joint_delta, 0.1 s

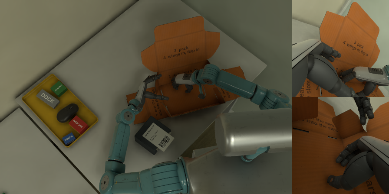R joints 62 9 -64 79 47 -61 3, 541 53 777, -1 -1 -100, 57 82 -2, 35, tips 17 21 124, 21 69 124, 4 72 124. L joints 17 39 -18 102 103 -29 19, 526 154 869, 9 -98 -19, -100 -9 1, 96, tips 15 12 123, 21 -102 126, -4 -107 125. Torso joints 237. Base. Camera -79 329 2180, 40 -7 -92, -18 -98 -1

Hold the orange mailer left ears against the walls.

R497494497477500505494503t499500500i500504501m500502501 L523492503474516474480499t500500500i500497499m506501500 B500500500
